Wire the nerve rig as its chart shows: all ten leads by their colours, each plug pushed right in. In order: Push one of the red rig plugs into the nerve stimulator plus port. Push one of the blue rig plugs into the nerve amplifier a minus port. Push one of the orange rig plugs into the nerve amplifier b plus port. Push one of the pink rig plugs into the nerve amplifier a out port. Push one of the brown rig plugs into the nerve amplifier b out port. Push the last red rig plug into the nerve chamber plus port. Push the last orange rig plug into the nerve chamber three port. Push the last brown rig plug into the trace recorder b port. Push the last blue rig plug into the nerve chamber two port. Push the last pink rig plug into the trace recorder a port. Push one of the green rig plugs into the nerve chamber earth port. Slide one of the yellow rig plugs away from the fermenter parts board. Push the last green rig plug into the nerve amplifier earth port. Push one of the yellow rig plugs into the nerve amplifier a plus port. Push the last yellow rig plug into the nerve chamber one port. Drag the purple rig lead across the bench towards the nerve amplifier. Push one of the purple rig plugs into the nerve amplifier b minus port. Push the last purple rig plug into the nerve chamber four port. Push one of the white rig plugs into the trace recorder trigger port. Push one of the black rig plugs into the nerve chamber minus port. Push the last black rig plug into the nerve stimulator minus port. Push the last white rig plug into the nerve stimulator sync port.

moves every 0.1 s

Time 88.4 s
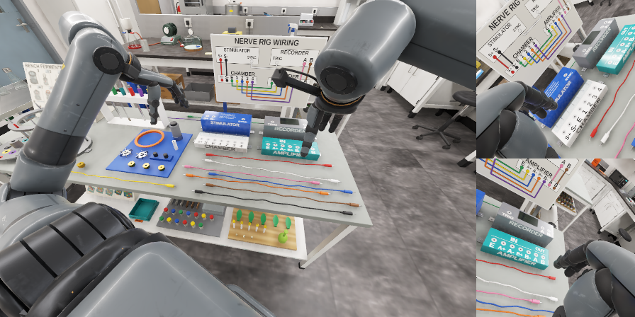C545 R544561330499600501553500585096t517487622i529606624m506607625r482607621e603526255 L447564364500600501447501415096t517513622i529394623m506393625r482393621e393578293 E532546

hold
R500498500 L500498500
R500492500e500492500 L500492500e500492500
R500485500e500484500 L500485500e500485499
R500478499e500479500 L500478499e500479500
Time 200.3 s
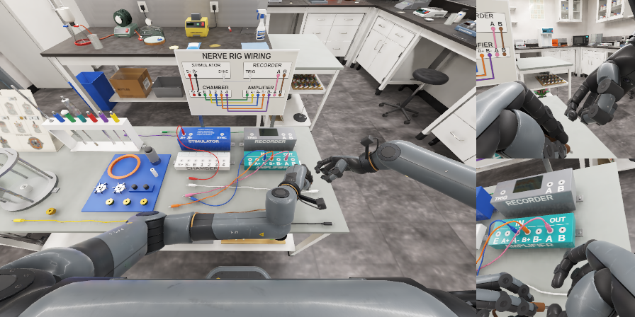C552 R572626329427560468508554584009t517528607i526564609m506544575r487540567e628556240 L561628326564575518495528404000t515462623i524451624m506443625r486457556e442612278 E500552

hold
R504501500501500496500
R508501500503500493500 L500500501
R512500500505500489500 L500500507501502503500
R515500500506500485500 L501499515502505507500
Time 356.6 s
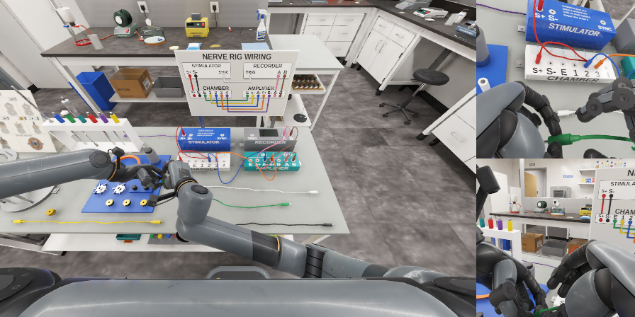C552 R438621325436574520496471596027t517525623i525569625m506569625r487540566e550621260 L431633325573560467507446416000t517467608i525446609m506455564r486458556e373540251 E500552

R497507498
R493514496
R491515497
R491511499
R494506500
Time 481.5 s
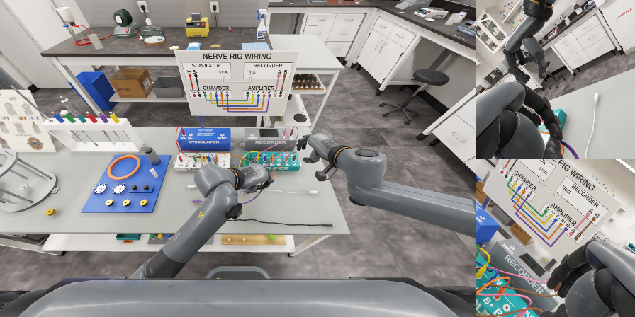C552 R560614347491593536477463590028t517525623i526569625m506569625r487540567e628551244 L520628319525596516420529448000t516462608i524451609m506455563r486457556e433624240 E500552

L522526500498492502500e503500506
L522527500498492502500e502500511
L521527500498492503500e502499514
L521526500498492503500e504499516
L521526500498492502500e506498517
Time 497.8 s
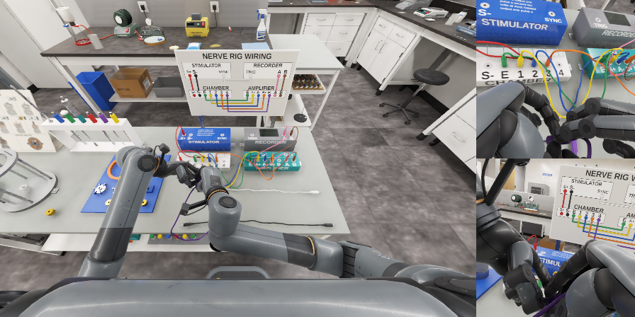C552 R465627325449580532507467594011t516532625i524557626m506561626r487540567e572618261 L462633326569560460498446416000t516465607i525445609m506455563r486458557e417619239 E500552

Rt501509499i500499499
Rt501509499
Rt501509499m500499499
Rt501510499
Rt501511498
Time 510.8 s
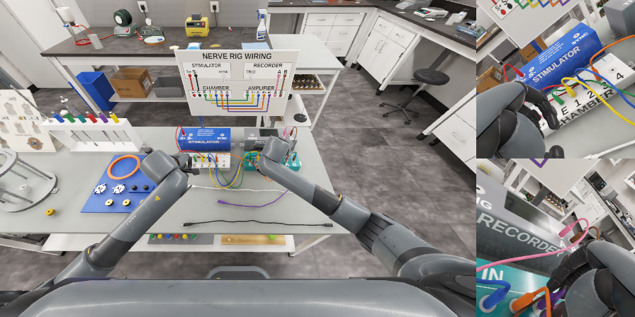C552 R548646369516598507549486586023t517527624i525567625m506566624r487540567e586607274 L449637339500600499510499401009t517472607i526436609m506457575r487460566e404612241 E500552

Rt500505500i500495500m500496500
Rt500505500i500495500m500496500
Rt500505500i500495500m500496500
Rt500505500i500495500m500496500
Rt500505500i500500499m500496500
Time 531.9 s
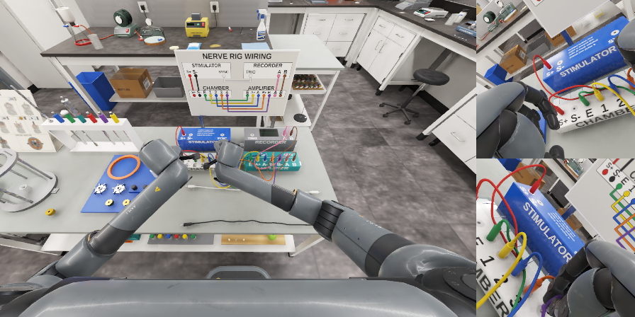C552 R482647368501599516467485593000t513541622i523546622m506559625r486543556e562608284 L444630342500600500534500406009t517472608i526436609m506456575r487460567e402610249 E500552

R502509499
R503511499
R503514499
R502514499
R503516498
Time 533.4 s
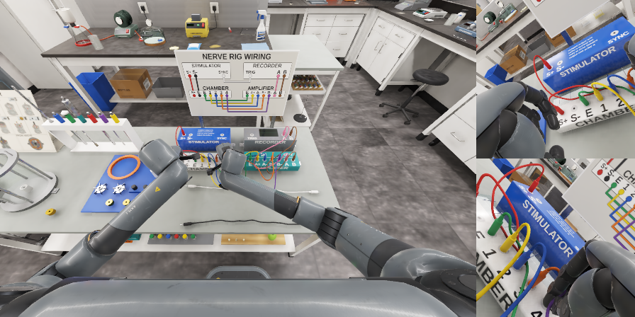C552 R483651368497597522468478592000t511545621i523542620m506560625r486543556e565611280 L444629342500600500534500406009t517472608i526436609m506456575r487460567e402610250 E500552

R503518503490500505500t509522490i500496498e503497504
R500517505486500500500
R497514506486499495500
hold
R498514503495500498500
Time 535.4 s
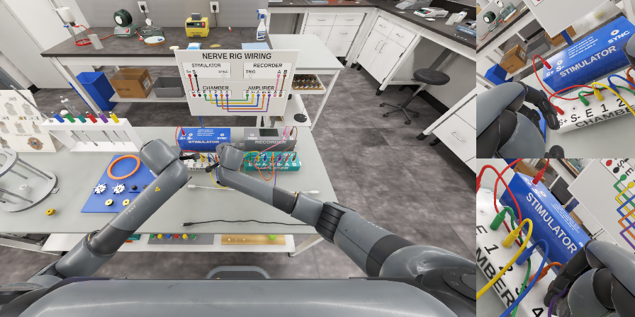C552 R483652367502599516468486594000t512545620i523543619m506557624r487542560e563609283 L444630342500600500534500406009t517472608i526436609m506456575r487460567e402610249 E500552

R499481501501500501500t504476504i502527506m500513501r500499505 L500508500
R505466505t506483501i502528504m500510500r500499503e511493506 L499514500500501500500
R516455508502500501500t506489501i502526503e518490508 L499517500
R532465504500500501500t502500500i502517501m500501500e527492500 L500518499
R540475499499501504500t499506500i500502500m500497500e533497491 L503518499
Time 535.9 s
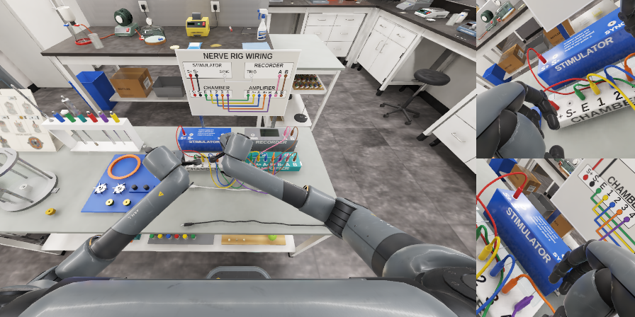C552 R491637368500599517469484594043t519518624i527580625m506573624r487540566e572606283 L444637342500600500533500406009t517472608i526436609m506456575r487460567e403611246 E500552

R526480485499503510500t498507500i499491500m500496500 L503518498
R505480472500504515500i499488500m500497500 L501518498
R489480464501505517500t499502500 L500518499501501499500
R483482462501505517500i500496500 L499519498
R482483462500505517500 L499518498500500500500
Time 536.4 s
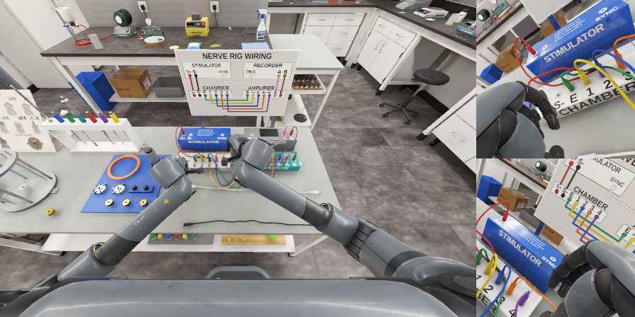C552 R493626354476595518480477595028t517525624i526569625m506569624r487540567e579613270 L444647341500600500532500405009t517472608i526436609m506456575r487460567e404612242 E500552

R483483462500505517500 L500518499
R483483462500505518500e495514466 L501518499
R483483463501505518500e494512465 L500519498500501500500
R482483466501505517500 L500518498
R483484469500505516500 L500517499
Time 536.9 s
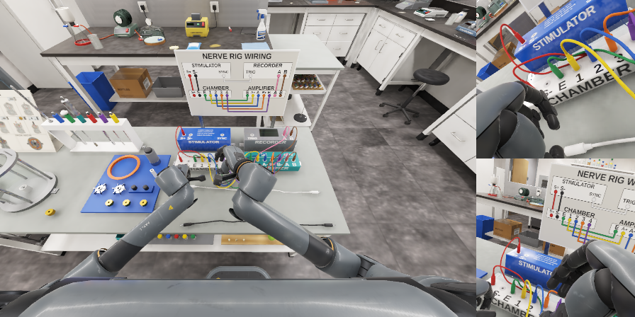C552 R483617336451584523496472596028t517525624i526569625m506569624r487540567e575620251 L444656340500600500531500405009t517472608i526436609m506456575r487460567e404613240 E500552

R487488473500504513500 L501514499
R492493477500502509500 L501510499e499500499
R496497486 L501506500
R498499495500500502500
hold
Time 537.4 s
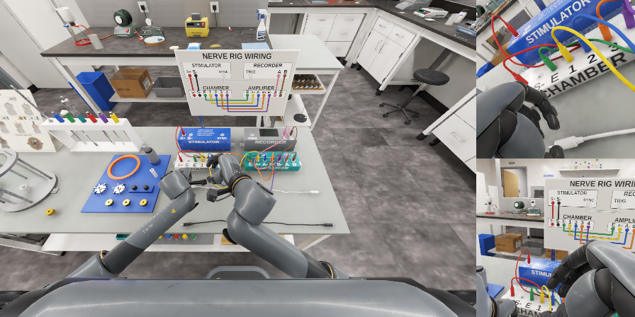C552 R478612325439575526506472596028t517525624i526569625m506569624r487540567e572622240 L445661340500600500531500405009t517472608i526436609m506456575r487460567e405613240 E500552

R500501501
hold
hold
L499501500
L499503500500501500500
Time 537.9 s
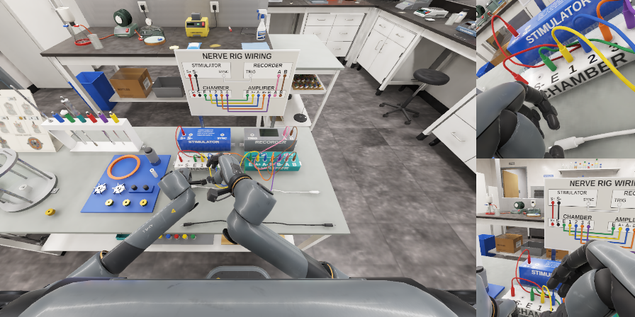C552 R478612325438574525506472596028t517525624i526569625m506569624r487540567e572622240 L444662340500600500531500405009t517472608i526436609m506456575r487460567e405613240 E500552

L499505500500502500500
L499506499500502500500
L499506499
L499506500500501500500
L500506500
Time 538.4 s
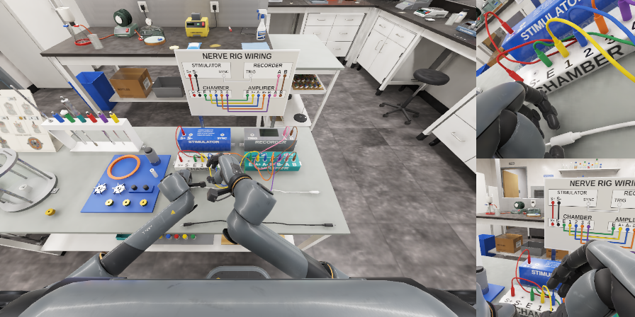C552 R478612325438574525506472596028t517525624i526569625m506569624r487540567e572622240 L444664340500600500529500404009t517472608i526436609m506456575r487460567e404613239 E500552

L500506500
L500505500
L500505500
L500500500
hold
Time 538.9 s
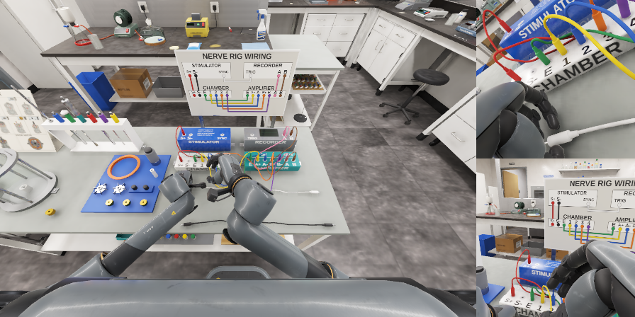C552 R478612325438574525506472596028t517525624i526569625m506569624r487540567e572622240 L444666340500600500529500404009t517472607i526436609m506456575r487460567e404613239 E500552

hold
hold
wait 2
Lt500498500i500504500
Lt500497500i500505500
Lt500497500
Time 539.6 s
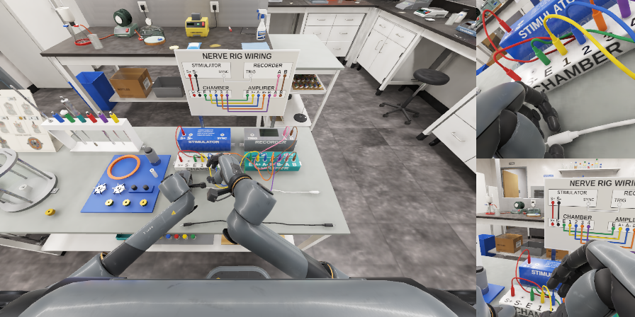C552 R478612325438574525506472596028t517525624i526569625m506569624r487540567e572622240 L444666340500600500529500404005t517470607i525440609m506456575r487460567e404613239 E500552

Lt500497500i500505500
L500501500i500505500
Lt500497500i500505500
L500502500t500501500i500500499
Lt501498498i500502498m500500498r500500498
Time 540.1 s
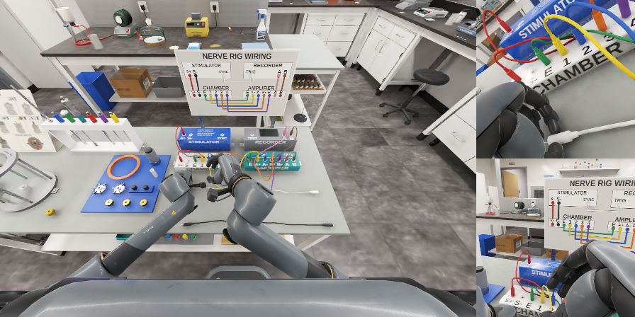C552 R478612325438574525506472596028t517525624i526569625m506569624r487540567e572622240 L444666340500600500529500404001t517468608i525444609m506456575r487460567e404613239 E500552

L500502499t501496498i500504497m500500497r500500497
Lm500500497r500500497
Lt501495499i500504499m500500497r500500497
Lm500500497r500500497
Li500504499m500500497r500500497
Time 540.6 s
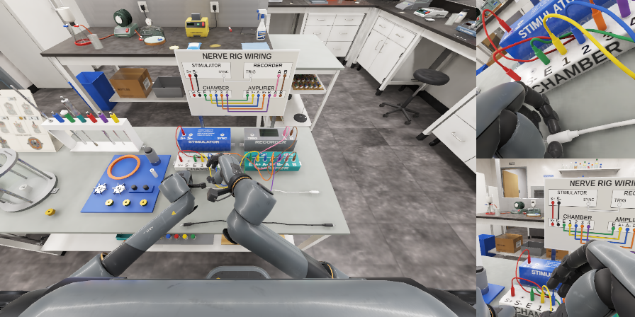C552 R478612325438574525506472596028t517525624i526569625m506569624r487540567e572622240 L444666340500600500529500404000t517467607i525444608m506456570r487460562e404613239 E500552

Li500505498m500500497r500500497
hold
L500498500t501494498i500506497m500500497r500499497
L500488500t501491497i499508496m500500497
L500476500500500499500t501491496m500500497
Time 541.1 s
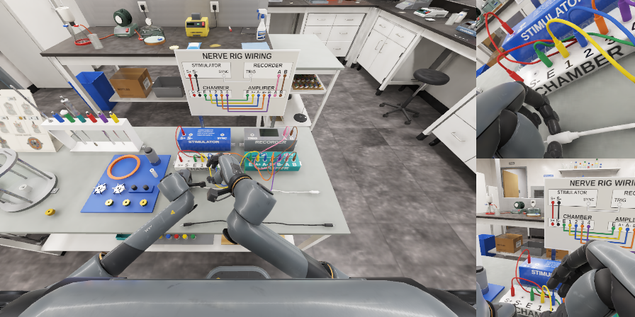C552 R478612325438574525506472596028t517525624i526569625m506569624r487540567e572622240 L444664340500600500529500404000t517467607i525445608m506456566r487459558e404613239 E500552

L503466498498500495500t502490496i499509495m500499498r500499499
L506464495495501491500
L508469494493501488500m500499499r500499499
L509477493492501486500
L510483493491501485500
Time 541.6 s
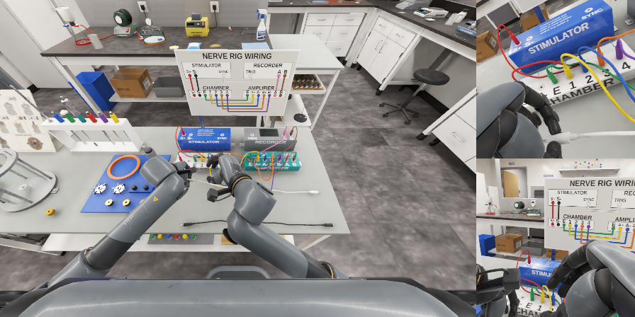C552 R478612325438574525506472596028t517525624i526569625m506569624r487540567e572622240 L448647337520597490526484405000t516466607i525445608m506455563r486458556e402611239 E500552

L510486492491502484500e497498501
L510487492492502484500
L509488492492501485500
L509488492491501485500
L510489492491501485500
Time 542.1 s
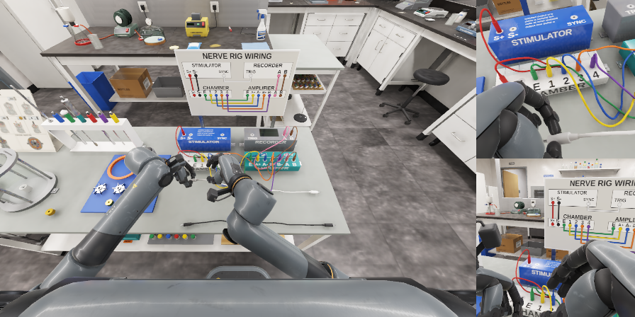C552 R478612325438574525506472596028t517525624i526569625m506569624r487540567e572622240 L454641332544586476517465408000t516466607i525445608m506455563r486458556e402611239 E500552

L510489493492501485500
R499501501 L510489492492502485500
R496504506 L510489492492502484500
R492508507 L509490493492501485500
R487514501 L507492495494501489500
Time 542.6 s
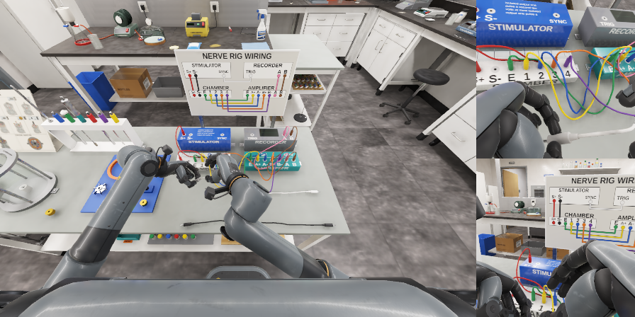C552 R476614327438574525506472596028t517525624i526569625m506569624r487540567e570623241 L461634327565566463502449414000t516466607i525445608m506455563r486458556e405613239 E500552

R485517494 L505494496496501493500
R486516494 L503497497498500496500
R490511498 L501499499
R495506500
R498502500
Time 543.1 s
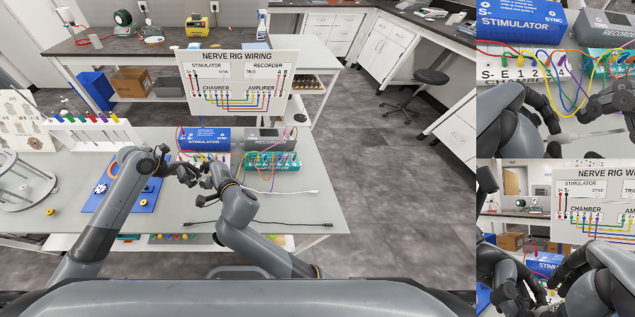C552 R470621325438574525506472596028t517525624i526569625m506569624r487540567e567623239 L462632326569560460498446416000t516466607i525445608m506455563r486458556e406614239 E500552

hold
hold
R496506500
R492512500
R490513500
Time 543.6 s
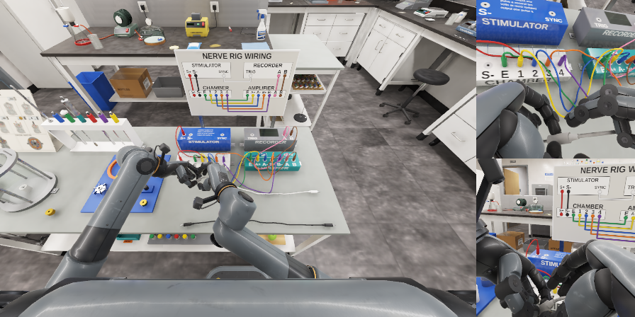C552 R468624325438574525506472596028t517525624i526569625m506569624r487540567e565624239 L462632326569560460498446416000t516466607i525445608m506455563r486458556e406614239 E500552

R491511500
R494507500
hold
hold
hold
hold
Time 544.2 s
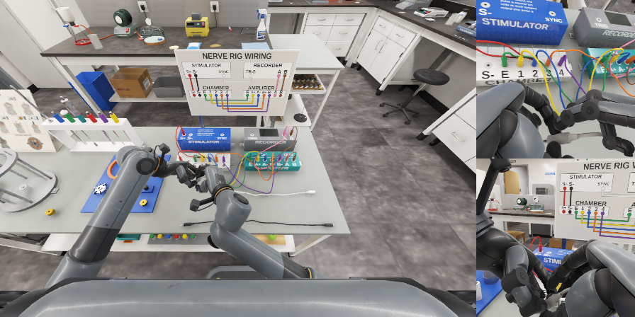C552 R466626325438574525506472596028t517525624i526569625m506569624r487540567e564624238 L462632326569560460498446416000t516466607i525445608m506455563r486458556e406614239 E500552

Rt500505500i499494500m500495500
hold
Rt500505500i499494500m500495500
Rt500504500i499494500m500495500
Rt500505500i499494500m500495500
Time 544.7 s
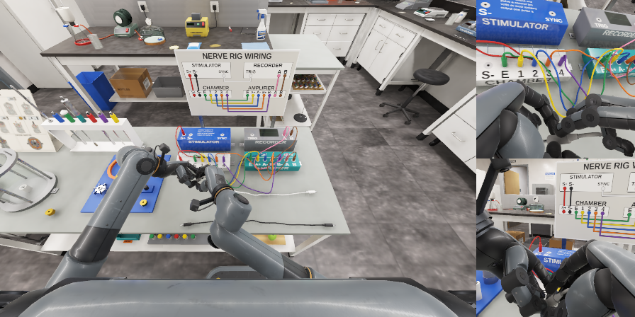C552 R466626325438574525506472596014t517531624i525560625m506562625r487540567e564624238 L462632326569560460498446416000t516466607i525445608m506455563r486458556e406614239 E500552

Rt500505500i499494500m500495500
Rt500506500i500498500m500495500
Rt500506500i500499499m500497500
Rt501507499m500500499
Rt501508499m500501499 Lt504491496i499510495
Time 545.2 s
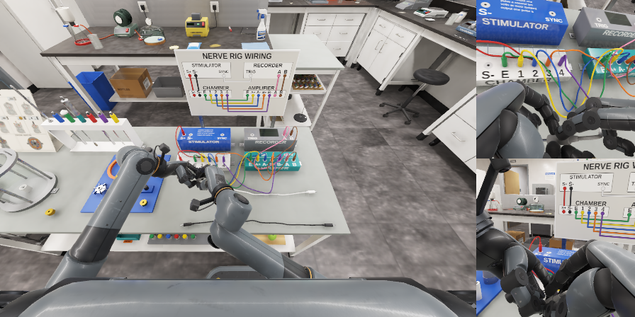C552 R466626325438574525506472596006t516536624i525558625m506558625r487540567e564624238 L462633326569560460498446416000t515465607i525445608m506455563r486458556e406614239 E500552

hold
Rt501508498i500496499m500496499
Rt503518493i499490497m500490497r500500498
Rt504528487i499485494m500485494r500500497
Rt505530486i499484494m500485493r500500497
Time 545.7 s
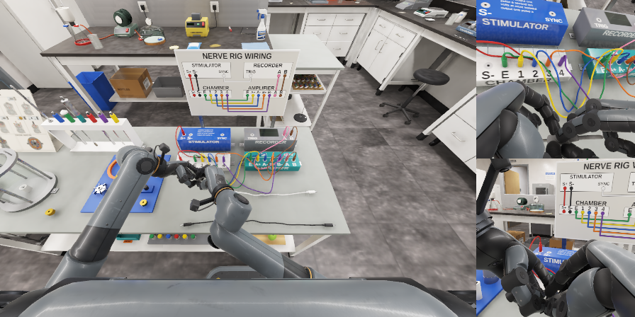C552 R466626325438574525506472596001t516540623i524557624m506557625r487540564e564624238 L462632326569560460498446416000t516465607i525445609m506455563r486458556e406614239 E500552

Rt505529486r500500497
Rr500500497 Lt504492497i499509495
Rt505529486i499485494r500500497 Lt502496499i500504498
Rr500500497 Lt500501500i500501500
Li500499500
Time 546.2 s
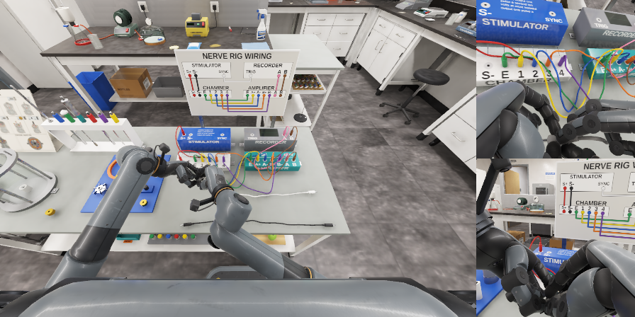C552 R466626325438574525506472596000t515540623i524556625m506557625r487540560e564624238 L462632326569560460498446416000t516466607i525444610m506455563r486458556e406614239 E500552

Rm500485493r500501498 Lt500502500i500499500
Lt500502500i500498499
L500500500t500505500i500496499
Rt505530486m500485492r500501499 Lt501508501i501491500m500501505r500501504
Rt505525489i499487495m500487494r500501498 Lt502508501i501493500m500502507r500502506
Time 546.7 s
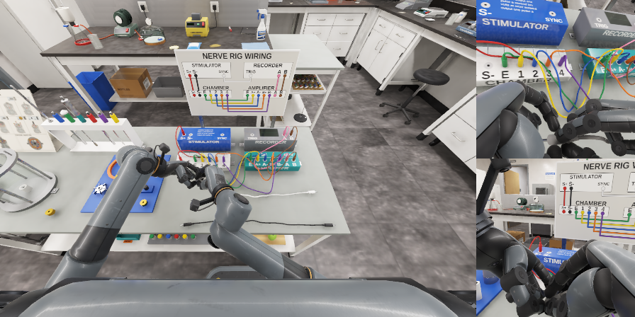C552 R466626325438574525506472596000t515540623i524556625m506557625r487542558e564624238 L462632326569560460498446416009t516472607i525437609m506456566r487458559e406614239 E500552

Rt504521491i499489496m500489495 Lt502507501i500497500m500502507r500502507
Rt504524490i499488495m500488494r500501499 Lt502505502m500500506r500501506
Rt505527488i499486494m500486493 Lt502503502m500499504r500500504
Rt505530486i499485494m500485492 Lt503502501m500499503
L496495503t503501500r500500501
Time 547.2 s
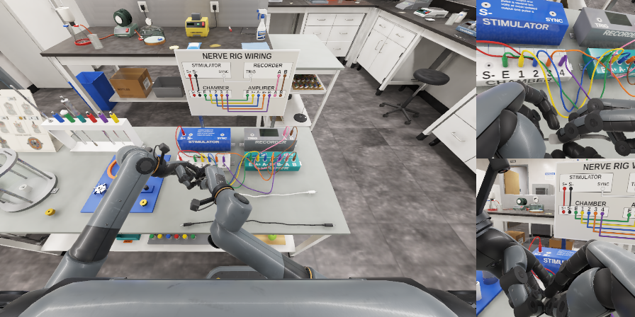C552 R466626325438574526506472596000t515540623i524556625m506557625r486543556e564624238 L462632326569560460498446416014t517477608i526436609m506456574r487460566e406614239 E500552

L488489507t502500500
Rt505529486 L483485510t502498500
Rt504522491i499489495m500488494 L482485510t499496500
L487489507t498495500
Rt504522491
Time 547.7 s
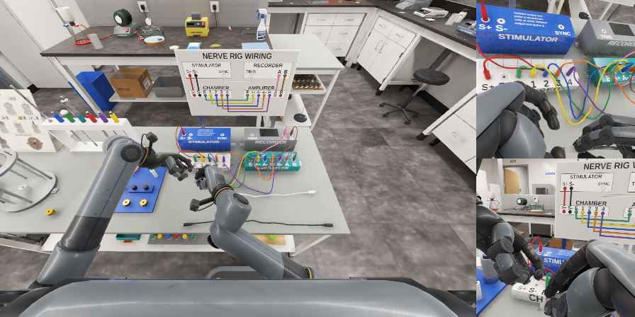C552 R466626325438574525506472596001t516540624i524556625m506557625r486543556e564624238 L455626331569560460498446416011t518473608i526436609m506456575r487460566e403611243 E500552

Ri499489496
hold
hold
L500501501501499502500
L499502502502499506500
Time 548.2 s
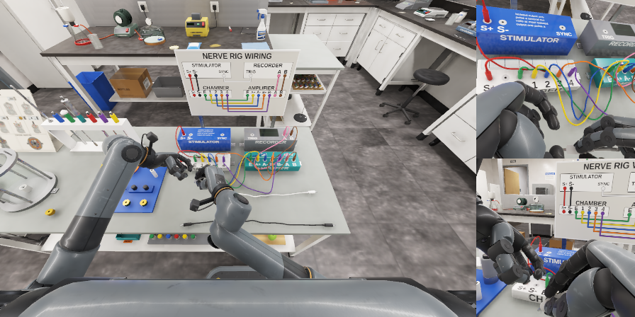C552 R466626325438574525506472596001t516540624i524556625m506557625r486543556e564624238 L454626331568562461500447415009t517471608i526436609m506456575r487460566e403611243 E500552

R504499506500501498500e503499509 L498504502504498510500
R510498515499502495500e503499516 L498505503506497514500
R518496527497503492500 L498506503507496516500
R524494537496504490500 L498506504507496516500
R527494542496504488500 L498506503507496516500
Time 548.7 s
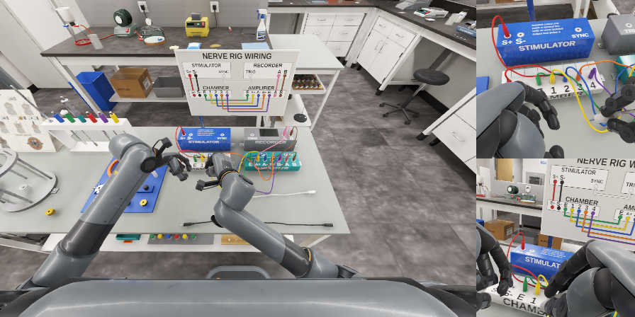C552 R474625338449583525508476597001t516540624i524556625m506557625r486543556e564623248 L452630333551582473518459411009t517471608i526436609m506456575r487460566e400609243 E500552

R527494543497504488500t504524490i499488495 L498506503507496516500
R527494542497505488500t504527488i499486494m500486493e500490537 L498506503507496516500
R528494542496505487500t505530486i499485494m500485492 L499507503507496516500
R528494543496505487500 L499507503507496517500
R527494543496505488500 L498507503507496517500
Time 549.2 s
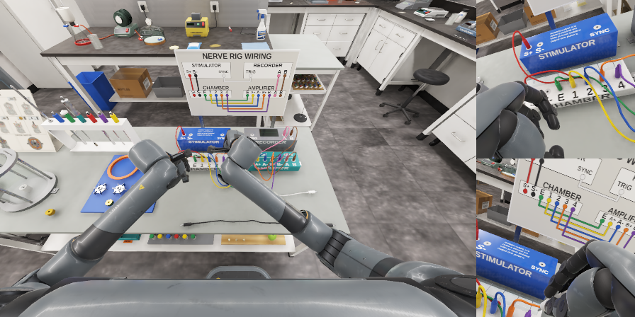C552 R489622359469593522510480597000t516540624i524556625m506557625r486543556e563618267 L450633335527595486534477409009t517471608i526436609m506456575r487460566e398608245 E500552

R527494543497505488500i499484493 L498507504507496516500
R528494542497504488500 L499507503507496516500
R528494542497504487500 L499506503506497514500
R528494543497505487500e498475534 L500505502505498510500
R527495543497505488500 L500503501503499506500
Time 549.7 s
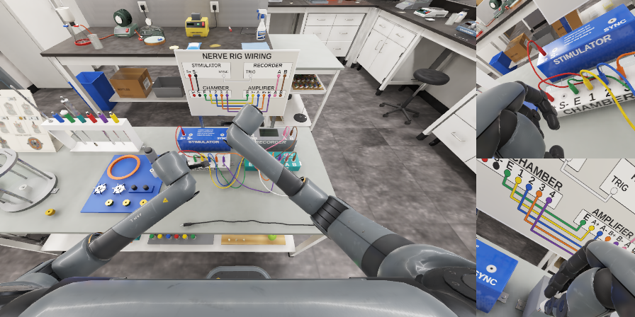C552 R506619384496599516515484598000t516540624i524556625m506557625r486543556e561607285 L449637337501600499543499410009t517471608i526436609m506456575r487460566e399608249 E500552

R527495543497505488500
R524505538497504489500
R520518531497503491500
R512526519499502494500
R504527507 L500500500
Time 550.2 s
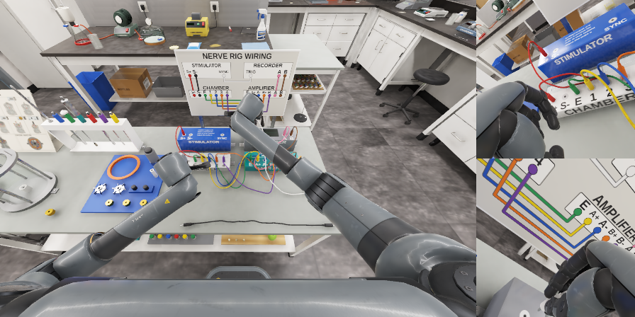C552 R517626400512599511519487597000t516540624i524556625m506557625r486543556e557596296 L449637337500600500543500410009t517471608i526436609m506456575r487460566e400608249 E500552

R500519500
hold
R499501499
hold
hold
